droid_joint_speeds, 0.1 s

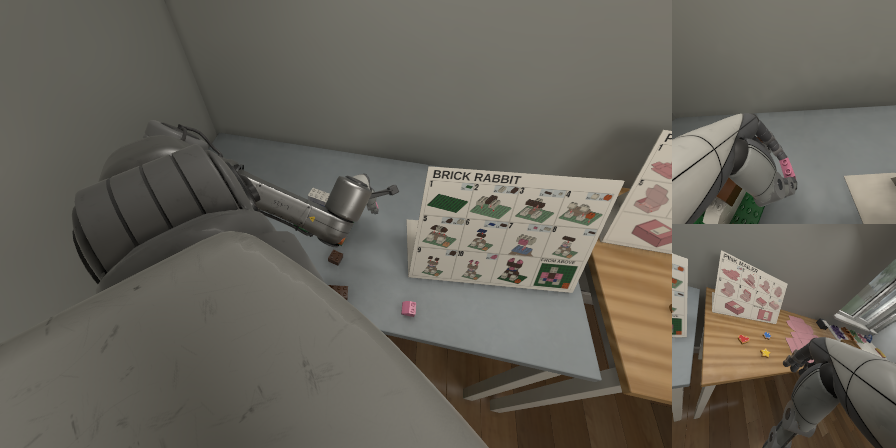R joints 23 47 -4 126 40 -100 34, 589 -382 355, 0 0 -100, 100 -2 0, 104, tips 9 -10 133, 25 112 135, 7 113 135, -11 113 131. L joints 0 64 -46 119 -4 -73 140, 483 435 99, 37 -17 -91, -40 -92 0, 13, tips 16 -32 134, 16 -73 135, 7 -48 68, -11 -47 60. Torso joints 829. Base. Head 55 55. Camera 96 59 766, 33 47 -82, 82 -57 0

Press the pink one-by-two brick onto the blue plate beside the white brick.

[-0.01, 0.00, 0.00, 0.00, -0.01, 0.01, 0.00, 0.00, 0.000, 0.000, 0.000, 0.000, 0.000, 0.000, 0.000, 0.000, 0.000, 0.000, 0.000, 0.000, -0.08, 0.13, 0.22, 0.08, 0.28, -0.36, 0.36, 1.00, 0.000, 0.000, 0.000, 0.000, 0.000, 0.000, 0.000, 0.000, 0.000, 0.000, 0.000, 0.000, 0.003, 0.000, 0.000, 0.00, 0.00, 0.00]
